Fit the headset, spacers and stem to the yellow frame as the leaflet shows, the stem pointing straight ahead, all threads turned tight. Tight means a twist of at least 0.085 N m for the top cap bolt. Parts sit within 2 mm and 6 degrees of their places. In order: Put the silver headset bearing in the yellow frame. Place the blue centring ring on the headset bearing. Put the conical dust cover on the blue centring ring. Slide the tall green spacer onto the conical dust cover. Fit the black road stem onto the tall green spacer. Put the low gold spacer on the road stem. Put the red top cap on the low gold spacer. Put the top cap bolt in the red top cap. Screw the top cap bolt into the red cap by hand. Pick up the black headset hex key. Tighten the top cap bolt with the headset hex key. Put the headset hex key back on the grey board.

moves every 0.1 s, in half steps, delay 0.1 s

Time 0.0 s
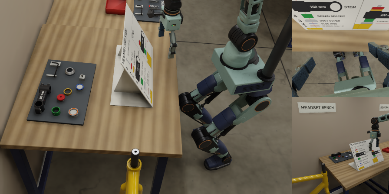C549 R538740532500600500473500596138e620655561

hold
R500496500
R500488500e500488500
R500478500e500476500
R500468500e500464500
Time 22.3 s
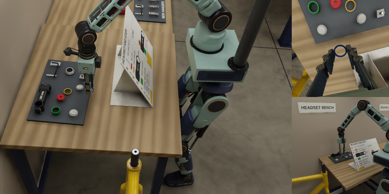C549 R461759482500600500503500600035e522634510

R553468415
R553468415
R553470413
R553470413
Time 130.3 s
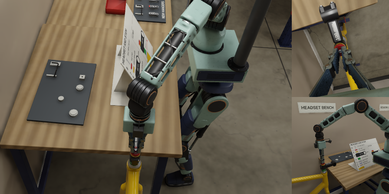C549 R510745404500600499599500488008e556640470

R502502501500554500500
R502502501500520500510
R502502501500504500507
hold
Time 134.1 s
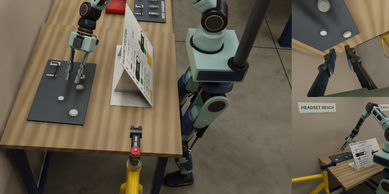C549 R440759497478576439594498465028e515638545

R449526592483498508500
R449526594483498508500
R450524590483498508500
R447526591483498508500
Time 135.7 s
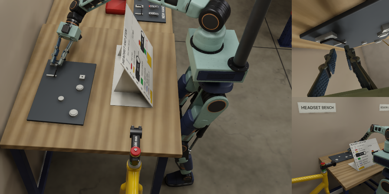C549 R414779540473551418595500469025e502694575

R498534493
R499518498
hold
hold
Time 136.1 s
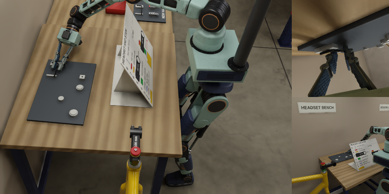C549 R414787538473552419595500468020e502699574

hold
R500500500500500500480
hold
hold
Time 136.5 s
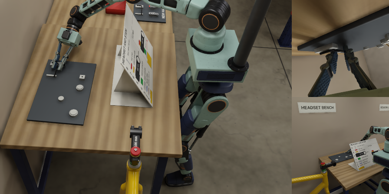C549 R414787538473552419595500468019e502698574

hold
hold
hold
R500486500
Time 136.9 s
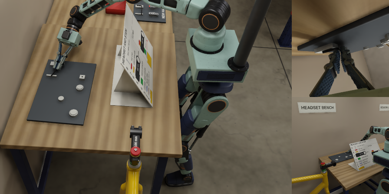C549 R414787538473552419595500468005e502698574

R501464498
R507442490501494504500
R520432472506482510500
R534432453511466520500
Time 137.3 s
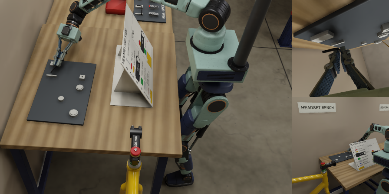C549 R415780537473551419595502469005e502691575

R547444434515452527500
R557456423516446532500
R558460419518444532500
R558460419518444532500
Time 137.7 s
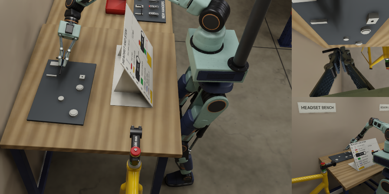C549 R426766522491557419597525507005e502675569

R558460419518444532500
R560462421518444532500
R558462421518444532500
R558460421518444532500
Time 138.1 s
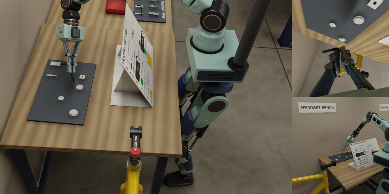C549 R437758507506567426579542544005e504659559

R558460421518444532500
R558460421518444532500
R558460421518444532500
R558460421517444534500
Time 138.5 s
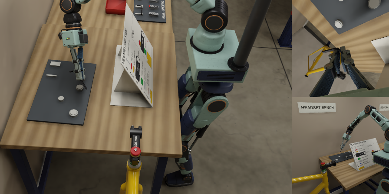C549 R452748487517580443535549580005e510644545

R557460423518444532500
R557460423518444532500
R555462422518446532500
R555462422518446532500
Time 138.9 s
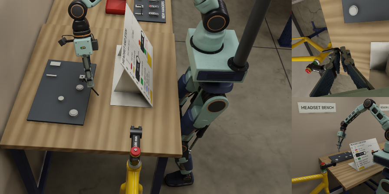C549 R464740470515591462486540591005e520631532

R555464422518446532500
R556470420518446532500
R556472418517444534500
R558478419514444533500
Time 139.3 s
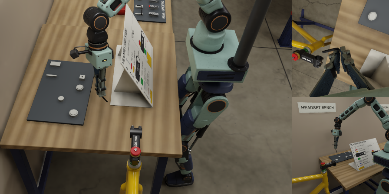C549 R475733455506597477447522582005e532623519

R556482418508444529500
R555488422498444522500
R556490420484442514500
R555496422475442508500
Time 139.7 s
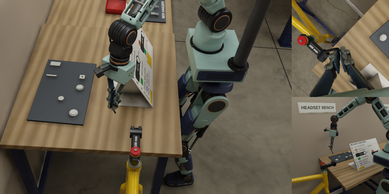C549 R488729437492598483414502552005e541620511

R554500420472440505500
R554504420472438503500
R555508422472440503500
R546508432476450504500
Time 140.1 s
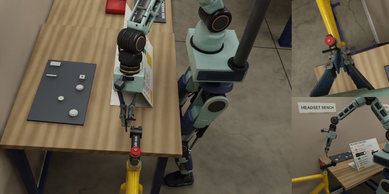C549 R502729417502592460400503502005e537621514

R535506448481462503500
R521504469487476501500
R510502488
hold
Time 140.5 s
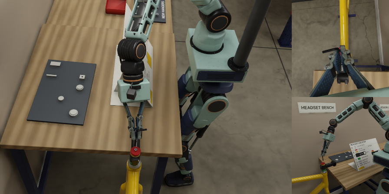C549 R509730407511587451403500477005e528628515

hold
hold
R500506500
R502512499
R503514497
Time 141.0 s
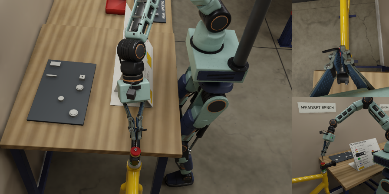C549 R509731407512587451403500477005e527628515

R502512499
R502510499
R501506498
R501504496
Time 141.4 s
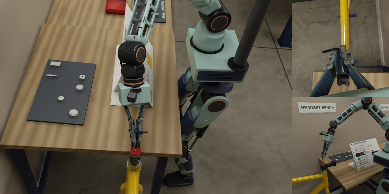C549 R510734407511587451403500477005e526629514

R501504496
hold
R500504500
R500508500
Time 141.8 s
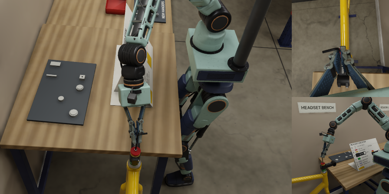C549 R509734406511586451403500477005e526629513

R499512502
hold
hold
R502512501502516499500
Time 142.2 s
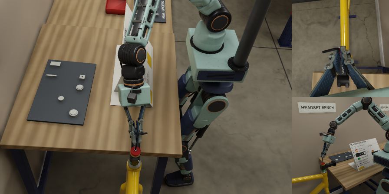C549 R509734406511586450403500477005e526630513

R504514501502532499500
R506514500504536501500
R504514501504534499500
R502514501503522497500
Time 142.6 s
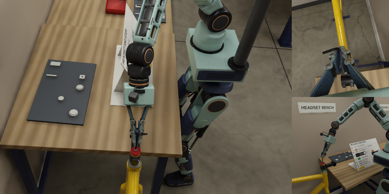C549 R510734406503586449400499492005e533625511

hold
hold
R503514503502516499500
R504514501502532499500
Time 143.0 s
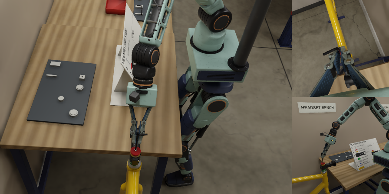C549 R510734406497586449400500505004e537623509

R506514502504536499500
R506514502504532499500
R504514501502522499500
hold
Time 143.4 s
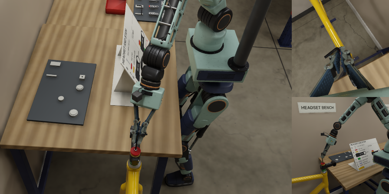C549 R511734406484586451404499529004e549619503

hold
R503514503503516497500
R504516501503532497500
R506516500503536497500
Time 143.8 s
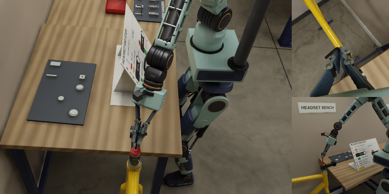C549 R511734406481586452407500537004e553618501

R506516500503534497500
R504514501503522497500
hold
hold
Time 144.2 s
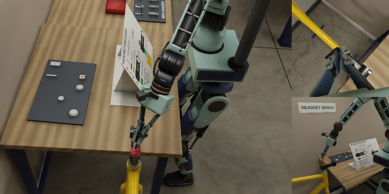C549 R511734406470586458418499557004e565617494

R503506503
R503496503
R503488503
R501482502501498498500
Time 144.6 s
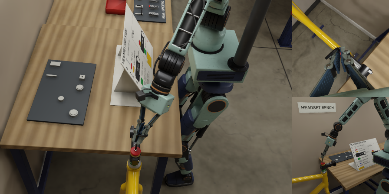C549 R511734406470586458418500557004e565617495

R498488499500484500500
R498496499500470500500
R496500501500464500500
R495500503500462500500
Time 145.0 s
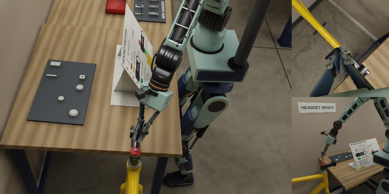C549 R511731406474587457414499551004e560616499

R498500501498464499500
R498500501498464499500
R496498501500462500500
R496498499500462500500
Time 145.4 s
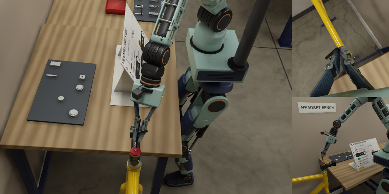C549 R511731407489587451402500522004e547618506

R496500499501464498500
R496502501500464500500
R496500501500464500500
R498500499500466500500
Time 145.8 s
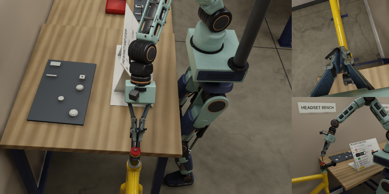C549 R510731406501587451400500497004e535623511

R498500499498478499500
hold
R500500500500500500500
hold
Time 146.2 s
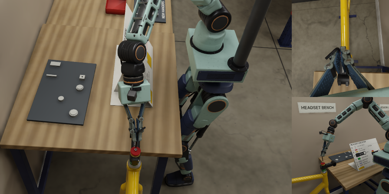C549 R509731407512586451403500477004e529627513

hold
R499508504
R498514506
R499512502
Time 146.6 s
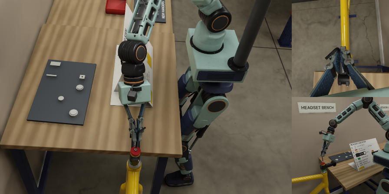C549 R509731406511587451403500477004e529627512

R501506498
R501504496
R499504496
R499504498
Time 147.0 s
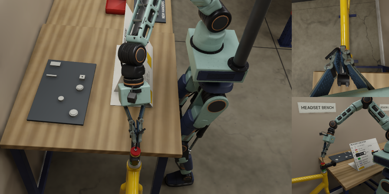C549 R510734407511587451403500477004e528628512

R499504502
R501506502
R501510502
hold
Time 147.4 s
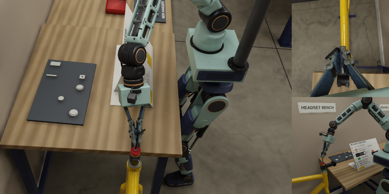C549 R509734406511586451403500477004e528628512

hold
R501512502502514499500
R503512503502530499500
R506512502502536499500
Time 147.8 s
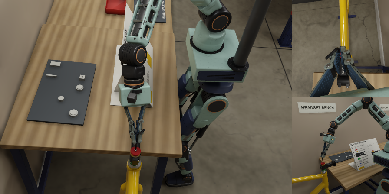C549 R509734406509586450402500481004e529627512

R504510501504534499500
R503510503502522499500
R501510502502508499500
hold
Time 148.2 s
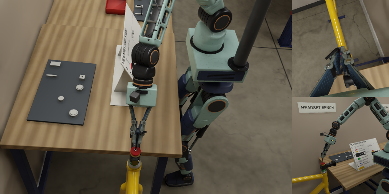C549 R510734406497586449400499504004e538622509

hold
R503510503502516499500
R504510501502532499500
R506512502502536499500
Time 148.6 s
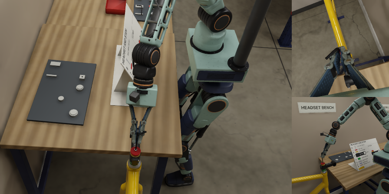C549 R510734406495586449400500509004e540621508

R504508501503532497500
R504506501502522499500
hold
R501506502501502498500
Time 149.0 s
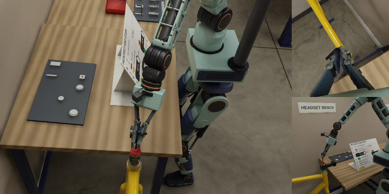C549 R511735406483586452405499531004e551618502

hold
hold
R502506501502516499500
R504508501502530499500
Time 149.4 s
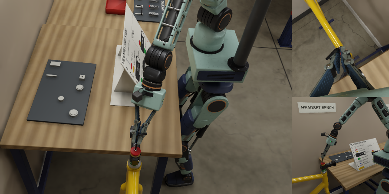C549 R511735406483586452405500532004e551618502

R504508499502536499500
R504508499503538497500
R504508499501536496500
R504510499501536498500
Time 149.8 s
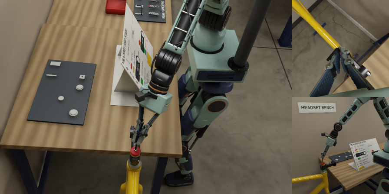C549 R511735406472586458416499554004e564618494

R502510499501538498500
R502510499503538497500
R502510499503538497500
R502510501503538497500
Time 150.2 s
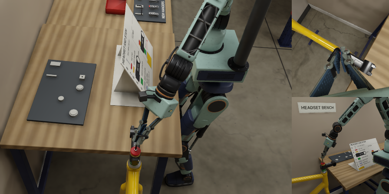C549 R512734406462586466433500574004e576620487

R502512501503538497500
R502512501502540499500
R502512501502540499500
R502512501503540497500
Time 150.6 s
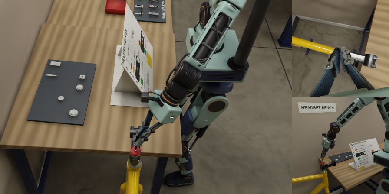C549 R512734405455586476454501589004e585624480

R502512501503540497500
R502512501503536497500
R501512502503526497500
hold
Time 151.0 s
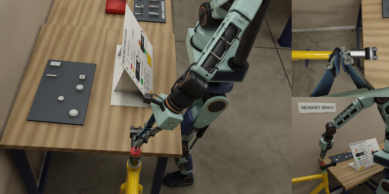C549 R512734404450586488478501598004e591630474

hold
R501510502505520497500
R500510500505536495500
R501510498503542497500
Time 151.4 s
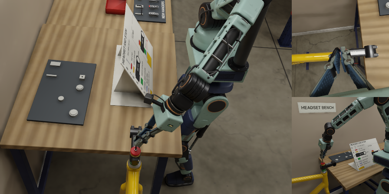C549 R512734404449586492486501599004e592632472

R502510501503540497500e506544462
R502510501503528497500
hold
hold
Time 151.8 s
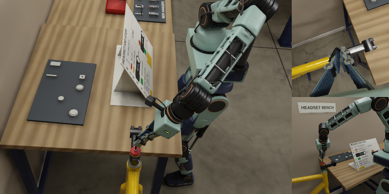C549 R512734403449586504509501600004e594638466

R501504504503492497500
R501500504503480497500
R501494504503476497500
R501490504501478496500
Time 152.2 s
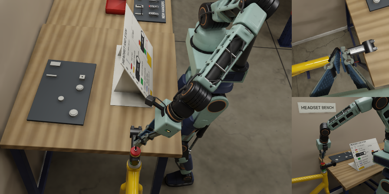C549 R512734404448586500500501600004e594636468

R503486503501482498500
R503484503501482498500
R504484501500482500500
R501490502500482500500
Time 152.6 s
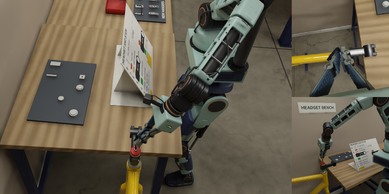C549 R512733404450586492485500599004e592631473

R498498499500484500500
R500500500500486500500
R499500502500492500500
R500500500
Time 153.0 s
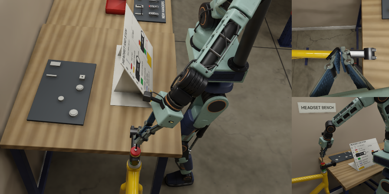C549 R512732404452586486473500596004e590628476

hold
hold
R496482507501502498500
R486464519501506496500
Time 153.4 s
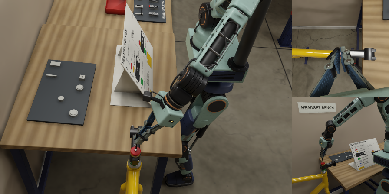C549 R512732404452586486472500596004e590627477

R469470543502518486500
R452488568502530478500
R440500581501534473500
R439504583501534473500
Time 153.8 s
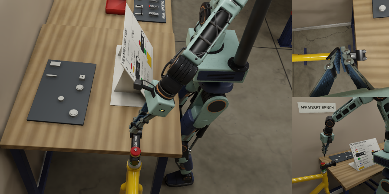C549 R506726413459591493485501599004e583624481

R439508585501534475500
R441514583500532477500
R439520583491534479500
R440526581480536482500
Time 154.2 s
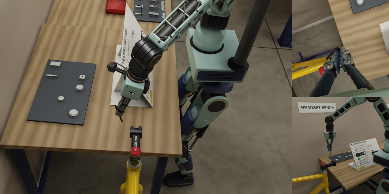C549 R494728429474597501508501600004e569623483

R440528581474534482500
R442530579471534484500e440496537
R443534577473534484500
R443536577475532485500
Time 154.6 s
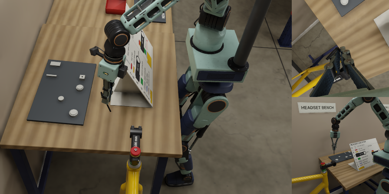C549 R479735450489599488538515591004e556622491

R441536577475532485500
R441536577473532486500
R442534575475530487500
R441536579475532485500
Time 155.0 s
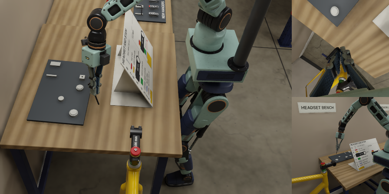C549 R466743466496596471561525575004e540625499

R440536579473532484500
R440536579473532486500
R440536579475532487500
R441536577475532485500e432556556
